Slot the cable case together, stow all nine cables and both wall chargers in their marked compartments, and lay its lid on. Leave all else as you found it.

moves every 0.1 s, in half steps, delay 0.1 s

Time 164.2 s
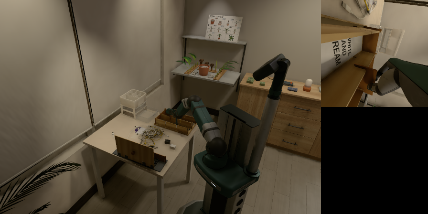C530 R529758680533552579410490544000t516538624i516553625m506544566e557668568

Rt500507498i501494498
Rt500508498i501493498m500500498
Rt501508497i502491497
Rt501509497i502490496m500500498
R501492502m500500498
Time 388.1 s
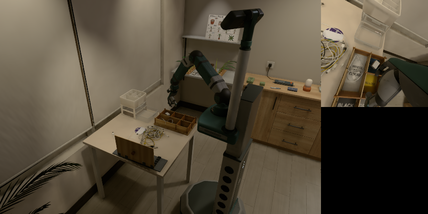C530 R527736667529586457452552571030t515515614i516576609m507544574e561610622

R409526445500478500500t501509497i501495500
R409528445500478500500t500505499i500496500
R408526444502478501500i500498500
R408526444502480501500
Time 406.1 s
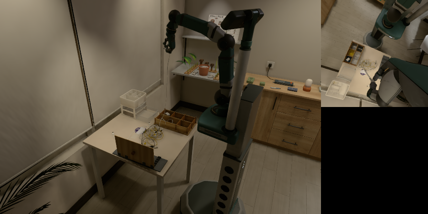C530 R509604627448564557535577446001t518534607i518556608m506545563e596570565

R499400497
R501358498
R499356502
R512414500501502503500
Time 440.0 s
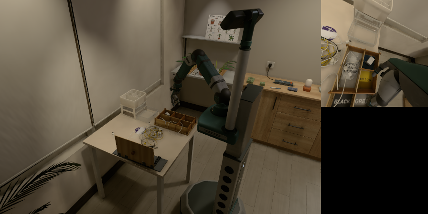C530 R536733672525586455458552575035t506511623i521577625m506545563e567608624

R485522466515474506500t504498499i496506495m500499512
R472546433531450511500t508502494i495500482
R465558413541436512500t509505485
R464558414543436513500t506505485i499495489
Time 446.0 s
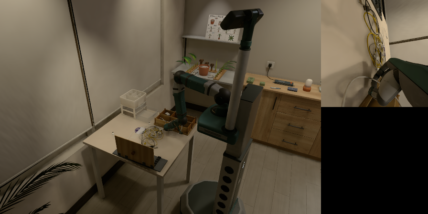C530 R518776638503583556400499507000t517539606i520548607m507545563e537643616

R500416500
R500414500
R500434500
R502466501
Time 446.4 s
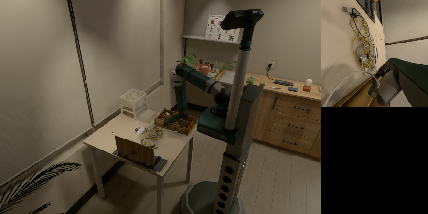C530 R518759637503583556400499507000t517539606i520548607m507545563e541624613

hold
hold
hold
R493470528488512497500
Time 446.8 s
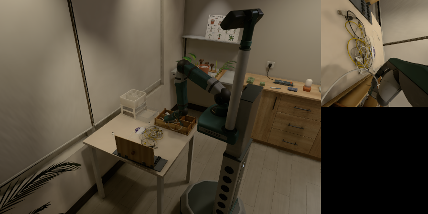C530 R518756637503583556400499507000t517539606i520548607m507545563e541622613

R487440555474524494500
R486424568467532493500
R486424568466532492500
R483424569467532493500
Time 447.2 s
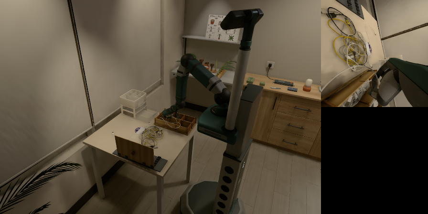C530 R516745647515591539403506523000t517539606i520548607m507545563e552606610

R482426566469534494500
R480430562471534497500
R473430558477534500500
R469432554480532502500
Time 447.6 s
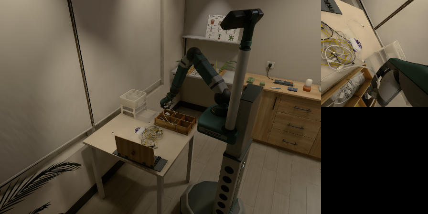C530 R512731659524596515411516543000t517539606i520548607m507545563e558599609

R468434551482532503500
R465434552481534505500
R466440547484532504500
R478462529491520504500
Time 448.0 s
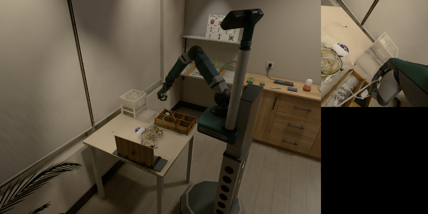C530 R505717669522597496423520560000t517539606i520548607m507545563e560598609

hold
R500498500
hold
hold
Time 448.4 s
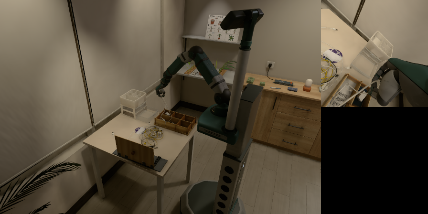C530 R503714671521597492426521564000t517539606i520548607m507545563e560598609

hold
hold
hold
hold
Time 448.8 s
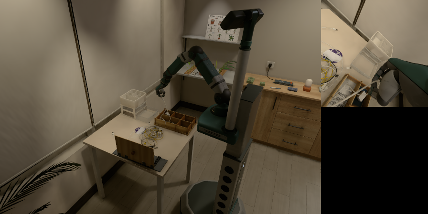C530 R503714671521597492426521564000t517539606i520548607m507545563e560598609

hold
hold
hold
hold
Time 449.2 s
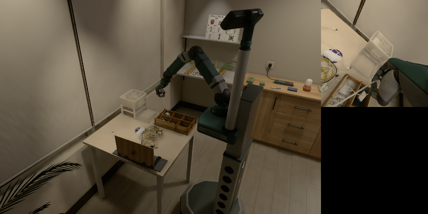C530 R503714671521597492426521564000t517539606i520548607m507545563e560598609

hold
hold
R524512495502484492500
R546526488505470484500
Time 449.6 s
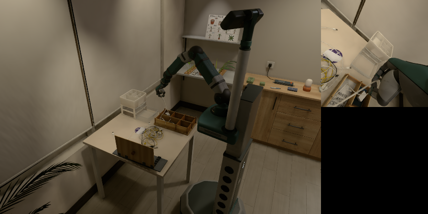C530 R503714671521597493425521563000t517539606i520548607m507545563e560598610

R557532485507462481500
R556532484507460481500
R554536483506462482500
R551540484506468485500
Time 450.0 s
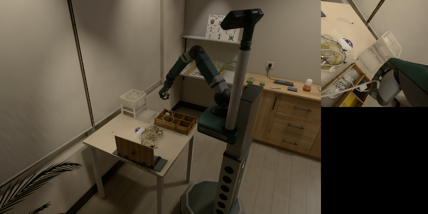C530 R514719669533594503415528545000t517539606i520548607m507545563e562598610

R546544485506472490500
R539548485507476492500
R532552484509480496500
R530554485510484499500
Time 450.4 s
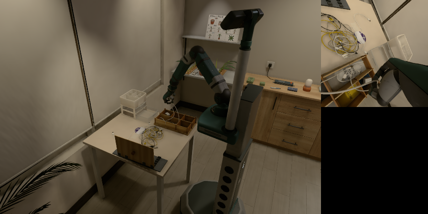C530 R523728666539591515410534528000t517539606i520548607m507545563e562599612

R527556486510486499500
R523552488510488499500
R514534492
R506512497
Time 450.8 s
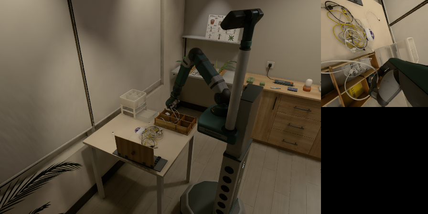C530 R529739663538589526408533521000t517539606i520548607m507545563e560604615

hold
R500498500500500500500
hold
hold
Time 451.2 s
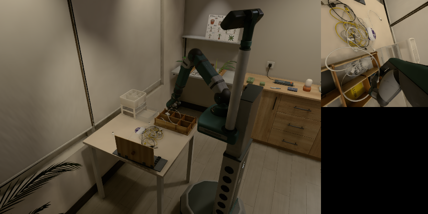C530 R530741663537589527408533521000t517539606i520548607m507545563e560604616

hold
hold
hold
hold
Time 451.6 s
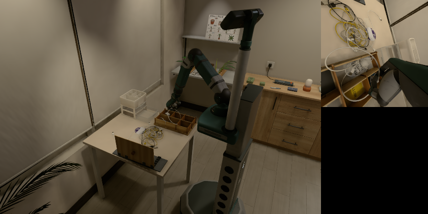C530 R530741663537589527408533521000t517539606i520548607m507545563e560604616

hold
hold
hold
hold
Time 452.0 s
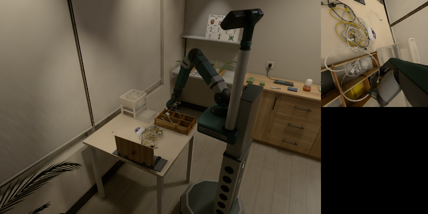C530 R530741663537589527408533521000t517539606i520548607m507545563e560604616

hold
hold
hold
hold
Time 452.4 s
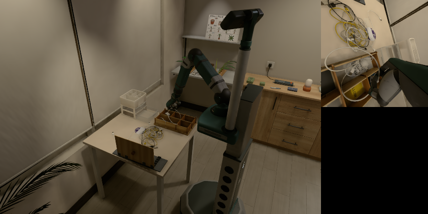C530 R530741663537589527408533521000t517539606i520548607m507545563e560604616

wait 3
R498532492503516511500
R496562486503530523500
R497580482502538529500
R496576484502538529500
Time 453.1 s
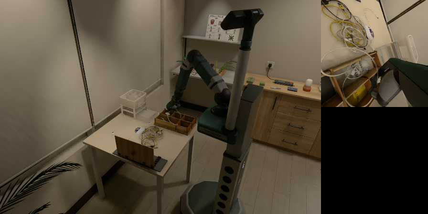C530 R529749661532592523409523533000t517539606i520548607m507545563e557611620

R495572488500534528500
R492568493499530525500
R492566498499528522500
R493562500497526521500
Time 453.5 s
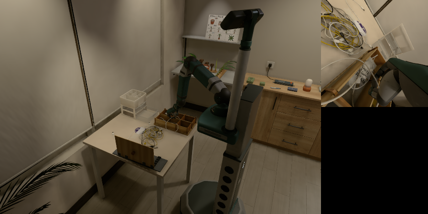C530 R528762659521596517415509552000t517539606i520548607m507545563e554622624

R489558503497524521500
R483552509496522519500
R469534517497514512500
R456516523500504507500
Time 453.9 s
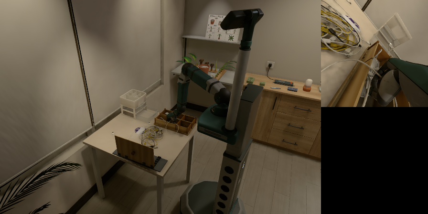C530 R524775660508599511426499568000t517539606i520548607m507545563e551637628

R451506525501498505500
R450504526
R449502528501498503500
R453502526
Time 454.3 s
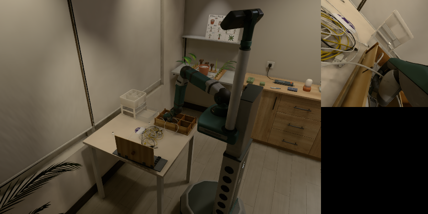C530 R514777666505599511426496567000t517539606i520548607m507545563e548640627

R470500515
R488498505500500500500
hold
hold
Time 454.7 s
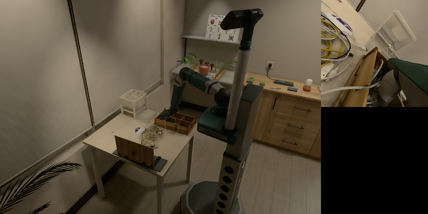C530 R509777668504599511426496567000t517539606i520548607m507545563e547641626

hold
hold
hold
hold
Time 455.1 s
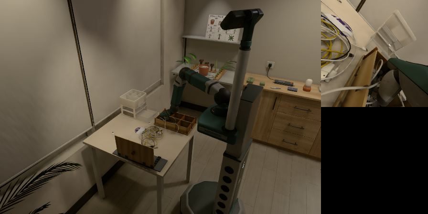C530 R509777668504599511426496567000t517539606i520548607m507545563e547641626

hold
hold
hold
hold
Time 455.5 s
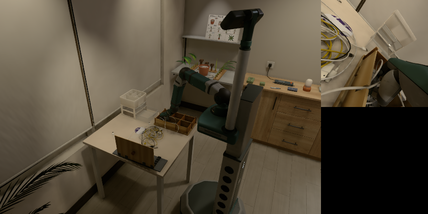C530 R509777668504599511426496567000t517539606i520548607m507545563e547641626

hold
hold
hold
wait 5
R501476498
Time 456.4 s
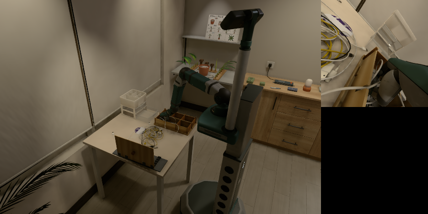C530 R509777668504599511426496567000t517539606i520548607m507545563e547641626

R504454498
R505440499498500499500
R506442497
R507442495497500498500
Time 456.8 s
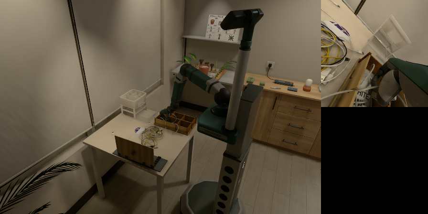C530 R510766668505599511426496567000t517539606i520548607m507545563e549631624

R511442493
R513442489497502498500
R516444488
R516446488498500496500
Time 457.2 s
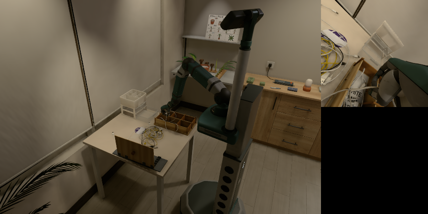C530 R512756666506599509426498568000t517539606i520548607m507545563e551622622

R513448489498500496500
R509468492
R504488498
R502500501498500499500
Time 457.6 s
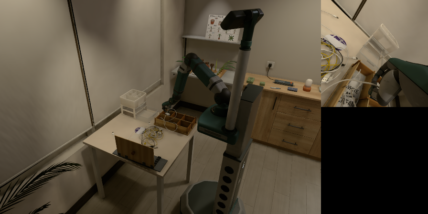C530 R515748664507599508426500568000t517539606i520548607m507545563e555613619

R499500502
hold
hold
Rm499497501
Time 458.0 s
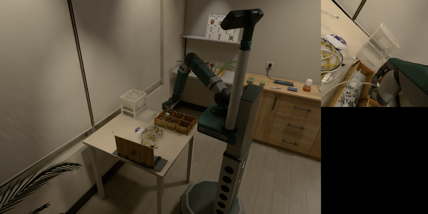C530 R514748664508599507426501568000t517539606i520548607m507545563e555613619

Rm499500505
Rm499500505
Rm500500505
Rm500499503
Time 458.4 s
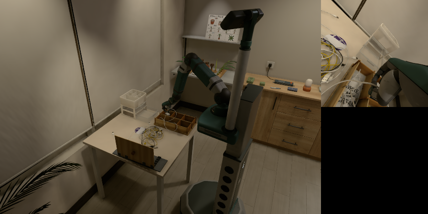C530 R514748664508599507426501568000t517539606i520548607m506543568e555613619

Rm500499502
Rm500498502
Rm500498502
Rm500499502
Rm500499503
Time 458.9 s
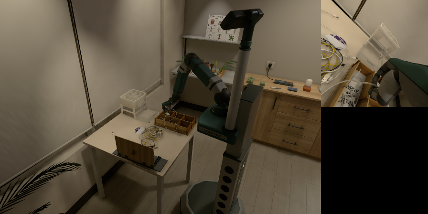C530 R514748664508599507426501568000t517539606i520548607m506541571e555613619

Rm500499503
Rm500499503
R500504500m500499502
R494522503502500501500m499499502
R487542506m499499502
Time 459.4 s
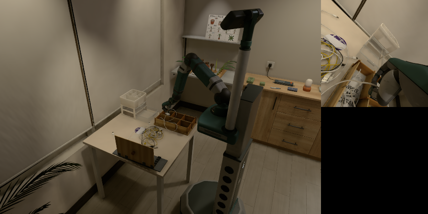C530 R514749664507599508426500568000t517539606i520548607m506539575e554614619

R484556507502498501500m500499502
R484558507503498502500m500499503
R484556504m500499503
R485552505502498504500m500499503
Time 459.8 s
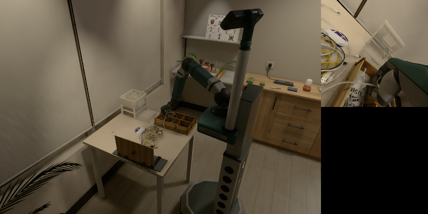C530 R511761666506599509426499567000t517539606i520548607m506537578e550625623

R491534504m500499503
R497514501502500501500
Rm500499503
hold
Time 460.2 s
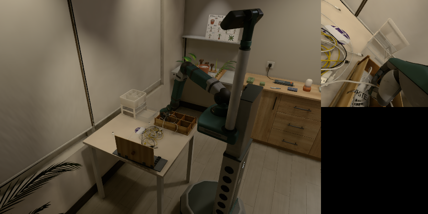C530 R509765666505599510425497566000t517539606i520548607m506536581e549630624

Rm500499503
Rt501507498i502492496m500499503
Rt496495506i501496500m500499503
Ri500507505m500499503
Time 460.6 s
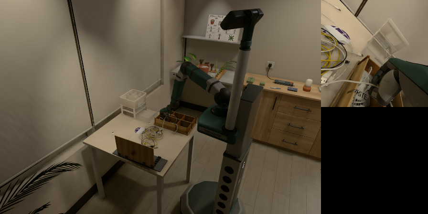C530 R509765666505599510425497566000t517539607i520548608m506534585e549630624

Rt496494506m500500503
Rt496493505i500507504m500500503
Rt496493505i501508504
Rt496492505i501508504
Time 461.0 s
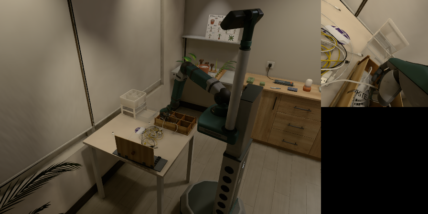C530 R509765666505599510425497566000t511530615i520555613m506533588e549630624

Rt497492504
Rt497491503i500504502
Rt497492503i500503502
Rt498494502
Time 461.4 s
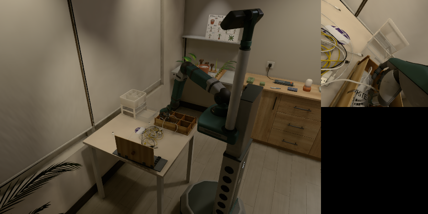C530 R509765666505599510425497566015t507519620i521564617m506533589e549630624

Rt498495502i500502502
Rt498494502i500502502
Rt499496502i500502502
R500498500i500502502
R498494499i500503502
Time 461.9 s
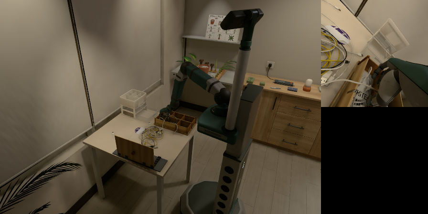C530 R509765666505599510425497566024t504511623i521567620m506533589e549630624

R498488499
R498482499i500503502
R499472497500500500500
R498462496i500503501
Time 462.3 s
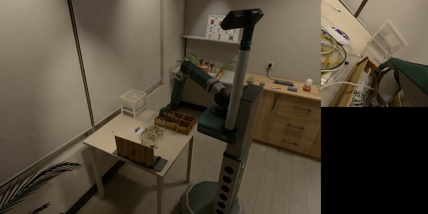C530 R509762666505599510425497566026t504511624i521571623m506533589e549626623

R499450495500498500500i500503501
R497438494i500503501
R497428494i500502501
R495422493500498500500i500502501
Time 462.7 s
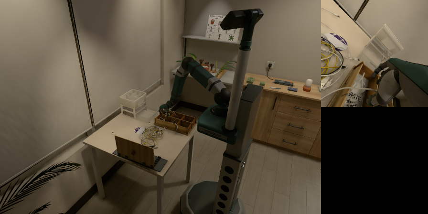C530 R509751665505599510425497566028t504511624i521574624m506533589e552616619

R513428501490504494500i500502501
R540442514476516486500i500502501
R568460526462526478500
R588472532453534473500
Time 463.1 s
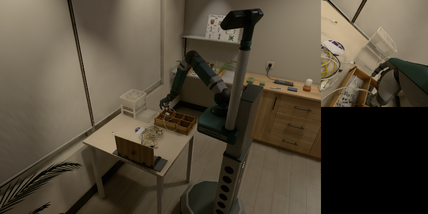C530 R512739665509600503428505569029t504511624i521577625m506533589e557607615

R596480537447538472500
R601482538445540471500
R578488529458530478500
R541494517478516490500
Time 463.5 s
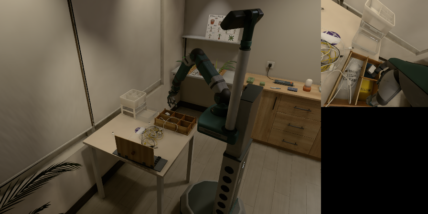C530 R533733671524589461454546576029t504511624i521577625m506533589e567607622

hold
hold
hold
hold
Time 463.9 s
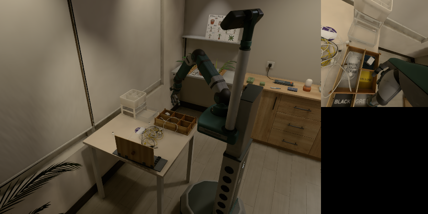C530 R536733672525586455458551575029t504511624i521577625m506533589e567608623

hold
R500502500500500500500
hold
hold
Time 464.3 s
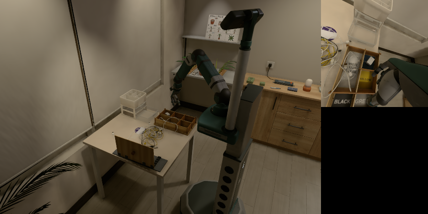C530 R536733672525586455458551575029t504511624i521577625m506533589e567608624

hold
hold
Rt500499500i500502501m499500501
Rt502493500i501508501m499507512
Rt507486501i502519501m499522526
